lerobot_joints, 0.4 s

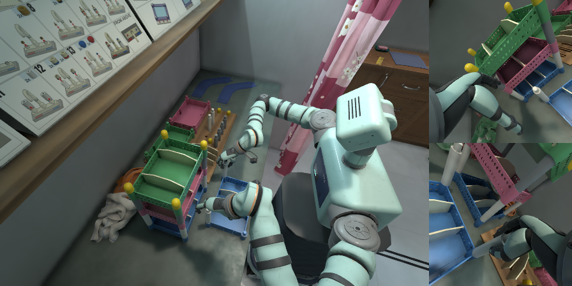R joints 71 53 -59 128 75 -102 103, 467 -86 139, 3 1 -100, 97 25 3, 16, tips 13 24 104, 20 52 105, 5 54 104. L joints 90 83 -52 127 110 -99 93, 468 212 304, 0 -1 -100, -100 8 0, 81, tips 13 10 103, 20 -89 104, 6 -90 105. Torso joints 205. Base. Camera 444 462 935, 9 -64 -76, -98 -18 3
{"right_j1.pos": 70.8, "right_j2.pos": 53.0, "right_j3.pos": -58.6, "right_j4.pos": 128.0, "right_j5.pos": 74.9, "right_j6.pos": -102.0, "right_j7.pos": 102.9, "right_grip.pos": 20, "right_thumb_x.pos": 13.3, "right_thumb_y.pos": 24.4, "right_thumb_z.pos": 103.7, "right_index_x.pos": 20.2, "right_index_y.pos": 52.2, "right_index_z.pos": 104.8, "right_middle_x.pos": 5.1, "right_middle_y.pos": 54.1, "right_middle_z.pos": 104.2, "left_j1.pos": 90.1, "left_j2.pos": 83.1, "left_j3.pos": -51.9, "left_j4.pos": 126.9, "left_j5.pos": 109.9, "left_j6.pos": -99.2, "left_j7.pos": 93.3, "left_grip.pos": 100, "left_thumb_x.pos": 12.7, "left_thumb_y.pos": 10.4, "left_thumb_z.pos": 103.3, "left_index_x.pos": 19.8, "left_index_y.pos": -89.0, "left_index_z.pos": 104.3, "left_middle_x.pos": 5.5, "left_middle_y.pos": -89.5, "left_middle_z.pos": 105.2, "t1.pos": 204.6, "forward.pos": 0.0, "left.pos": 0.0, "turn_left.pos": 0.0}

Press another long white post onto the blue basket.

{"right_j1.pos": 71.3, "right_j2.pos": 53.2, "right_j3.pos": -58.5, "right_j4.pos": 128.2, "right_j5.pos": 75.8, "right_j6.pos": -102.4, "right_j7.pos": 103.2, "right_grip.pos": 22, "right_thumb_x.pos": 13.2, "right_thumb_y.pos": 23.2, "right_thumb_z.pos": 103.7, "right_index_x.pos": 20.3, "right_index_y.pos": 53.4, "right_index_z.pos": 105.0, "right_middle_x.pos": 5.1, "right_middle_y.pos": 55.3, "right_middle_z.pos": 104.3, "left_j1.pos": 90.2, "left_j2.pos": 83.2, "left_j3.pos": -51.9, "left_j4.pos": 127.0, "left_j5.pos": 110.1, "left_j6.pos": -99.3, "left_j7.pos": 93.3, "left_grip.pos": 100, "left_thumb_x.pos": 12.7, "left_thumb_y.pos": 10.3, "left_thumb_z.pos": 103.3, "left_index_x.pos": 19.8, "left_index_y.pos": -89.0, "left_index_z.pos": 104.3, "left_middle_x.pos": 5.6, "left_middle_y.pos": -89.5, "left_middle_z.pos": 105.3, "t1.pos": 204.3, "forward.pos": 0.0, "left.pos": 0.0, "turn_left.pos": 0.0}
